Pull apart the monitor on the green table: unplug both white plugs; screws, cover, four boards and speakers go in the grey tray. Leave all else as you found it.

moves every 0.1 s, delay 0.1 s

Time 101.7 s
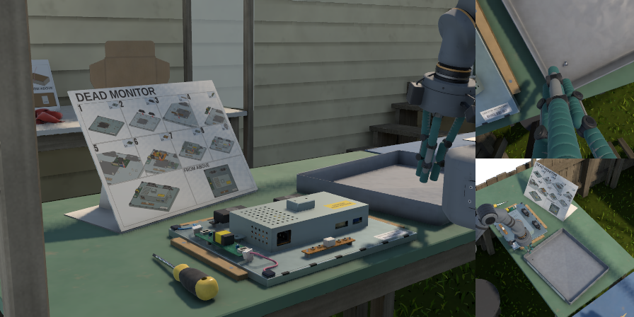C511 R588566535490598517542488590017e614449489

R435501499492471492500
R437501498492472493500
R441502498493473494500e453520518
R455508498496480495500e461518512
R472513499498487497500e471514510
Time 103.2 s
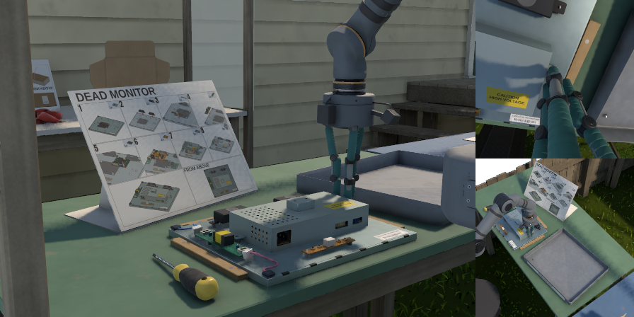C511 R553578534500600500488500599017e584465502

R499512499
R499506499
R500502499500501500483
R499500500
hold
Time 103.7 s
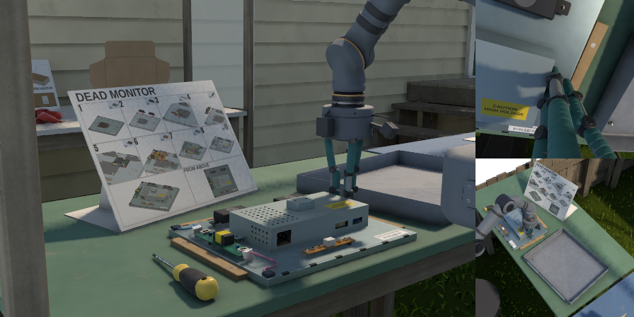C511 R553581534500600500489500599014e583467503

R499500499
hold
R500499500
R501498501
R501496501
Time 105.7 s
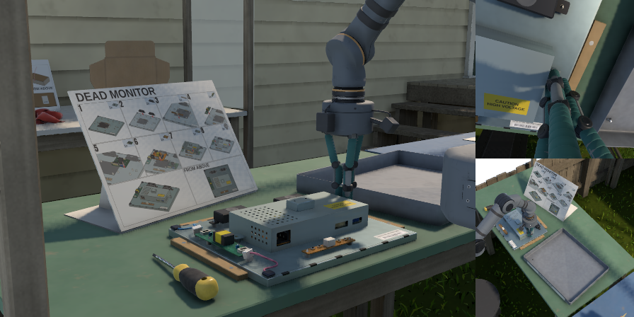C511 R552575534499600500489500599008e586461501

R545479511504505502500
R558489515505507503500
R562496517507508504500
R562499517507507504500
R562498517507507504500
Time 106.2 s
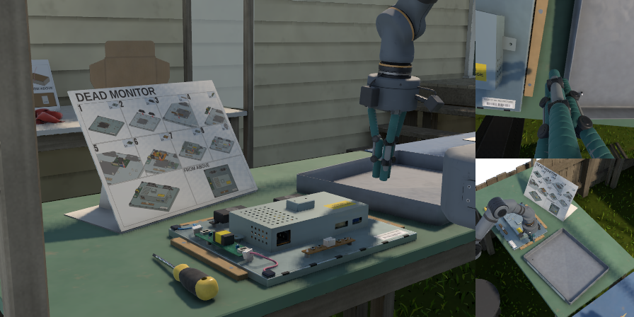C511 R579567541493599511500489599008e609453496

R562499518507508503500e544500490
R558502516507507503500e540503491
R542510511505505503500
R523518507503503501500
R509514504
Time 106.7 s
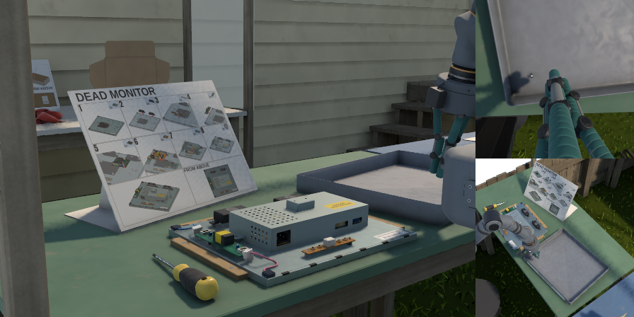C511 R608569549489597523512478597008e627455495

hold
hold
hold
R499512500
R499524501
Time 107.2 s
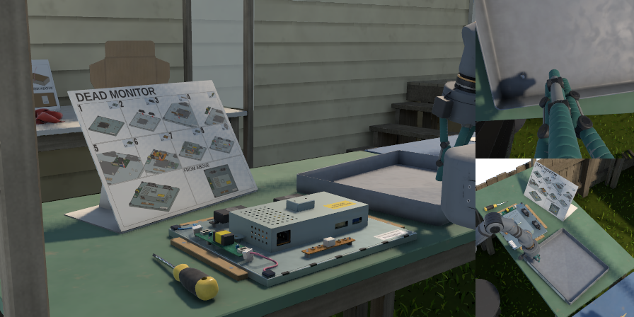C511 R609572550490597524513477597008e626457496

R500527501
R500522500
R500517499
R500511499
R500506500500500501500
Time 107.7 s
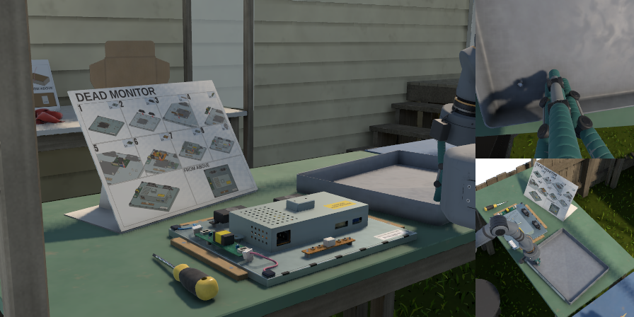C511 R609585550490597523513478597008e625464501

R500503500500500501510
R500501500500500500509
hold
hold
hold
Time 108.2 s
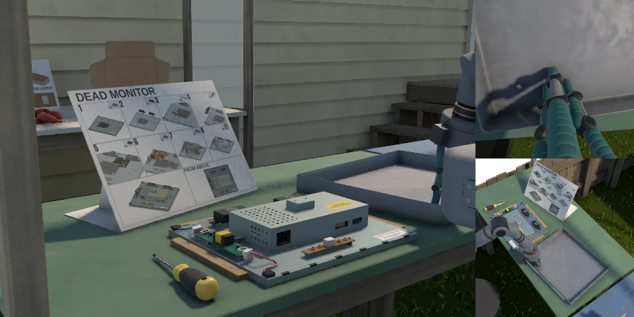C511 R609586550490597524513478597017e625465501

hold
hold
hold
R502484495e502486493
R503467491e503471487
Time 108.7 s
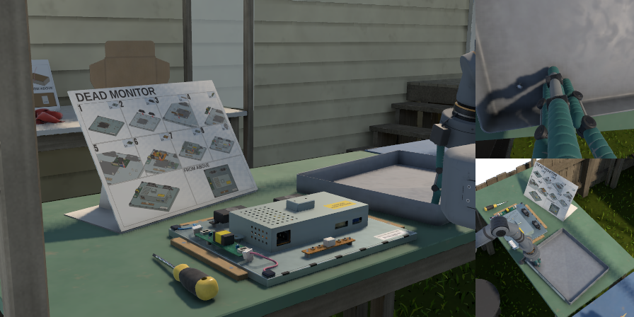C511 R609583549489597524513478597017e626462500

R500456487
R494455484500501500500
R475466478498503501500
R455480473497505502540
R443489472497506502500
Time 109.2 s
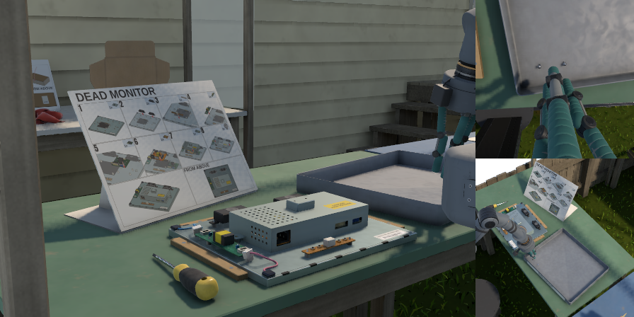C511 R599564539488597523517479596017e622446487

R440492472498506501500
R441493471498506502500e469496487
R441493471498506502500e471499486
R442493471497506502500
R441493471497506503500
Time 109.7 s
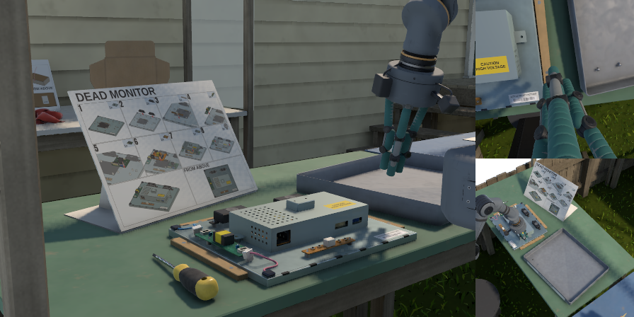C511 R568559523489597521529483594023e605444480

R441493472497505503500
R443493472498505503500
R443497473498506502500
R446503475498505502500
R461514486498503502500
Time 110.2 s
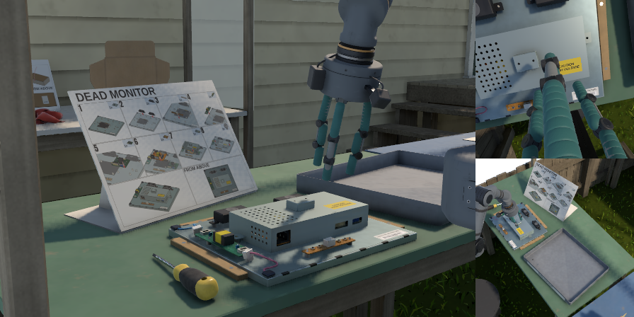C511 R536557508487597519539488591057e586446476

R478521495e480516503
R492515500
R499505501
hold
hold
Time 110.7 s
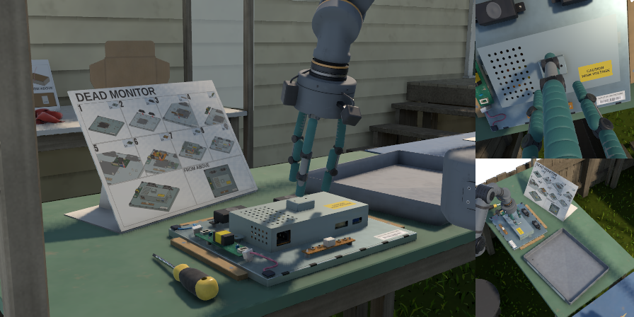C511 R530563506486597518540489591057e580451477

R499509502
R498518503
R498519504
R498514503
R499508502
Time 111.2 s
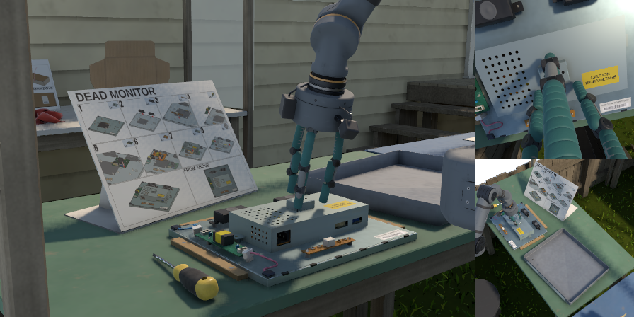C511 R529571508486597518540489591057e577455479

hold
R500501500
R500500500500501500477
hold
R500500500
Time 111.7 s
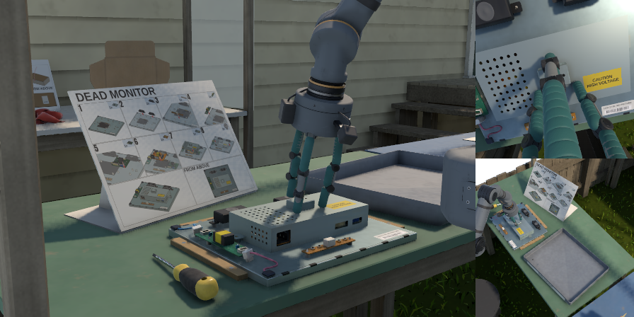C511 R529571508486597518541489591053e576455480

hold
hold
hold
hold
hold
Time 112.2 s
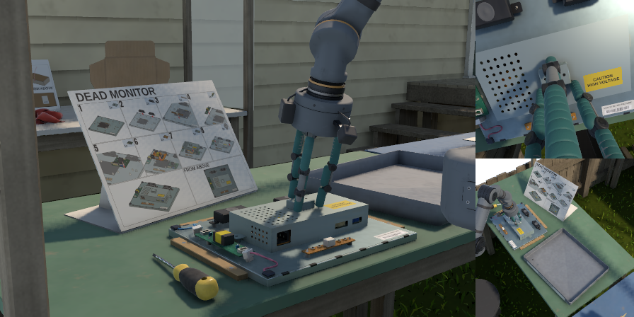C511 R529571508486597518541489591046e576455480

hold
hold
R500495500
R501488500
R499476500
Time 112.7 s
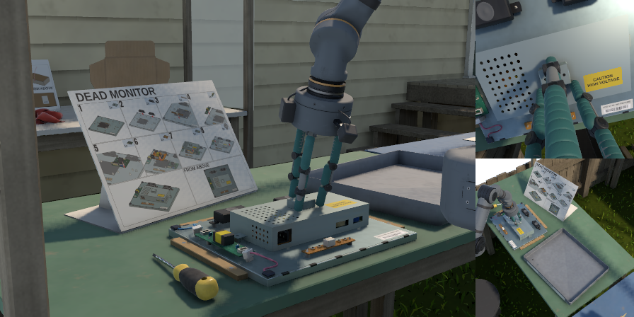C511 R530569508486597518541489591046e577454479

R500467499
R500469500
R500477500
R499488500
hold
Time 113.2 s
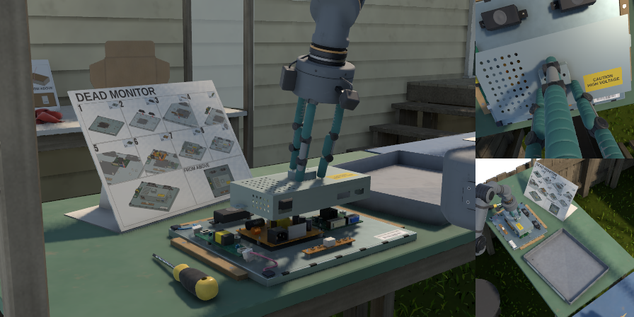C511 R529557508486597518541489591046e582447477

R500499500
hold
B500499500
B500493500
B500480500
B500466500
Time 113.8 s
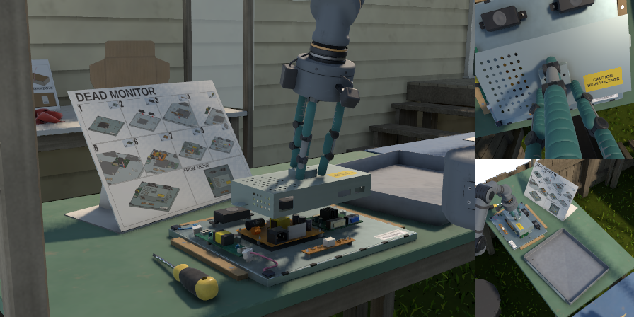C511 R532557509487597518541489591046e585447479

B501454499
B501445499
B500441499
B500439499
B501442499
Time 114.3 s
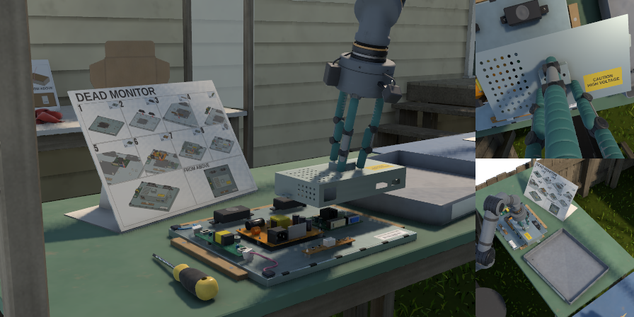C511 R557557528486597518541489591046e609447497

B501448500
B500457500
B501468500
R498498498501500500500 B501482500
hold
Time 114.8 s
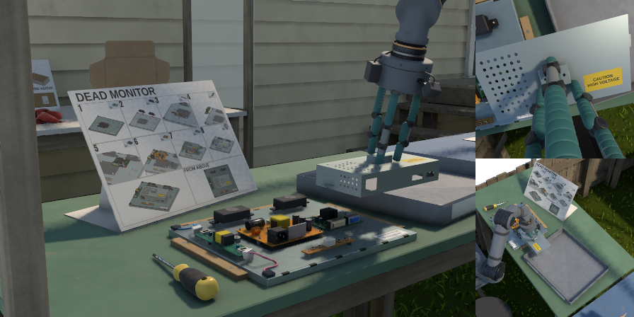C511 R574556541486597518541489591046e627447510

hold
R509498511500507500500 B500500500
R523499528500515500500
R536499543500522500500
R540498549500525500500
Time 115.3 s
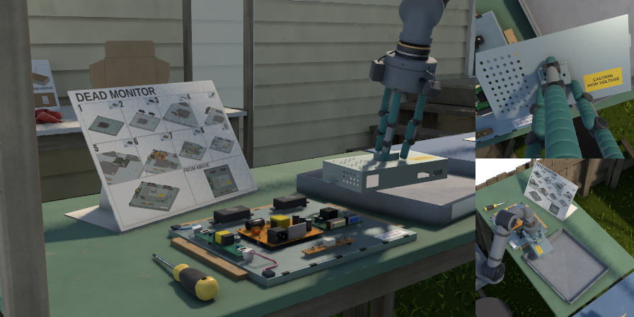C511 R582556552490597520559489580046e630448514

R540498549501527500500
R540498550501527500500
R542498552501528500500
R542498552501528500500
R542498550501527499500
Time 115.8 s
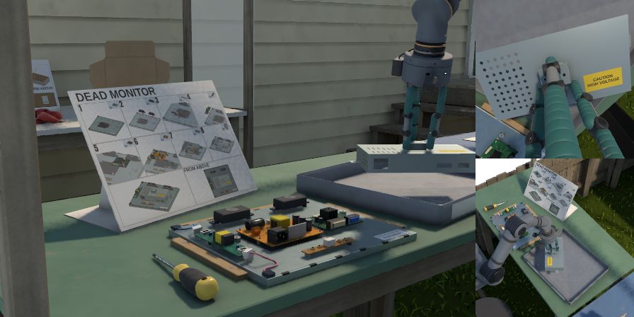C511 R604556580502598521591490540046e637451527

R541498550501527499500e510516528
R541498551502528500500
R541498551502527500500
R540499550501526500500
R537501547501525499500
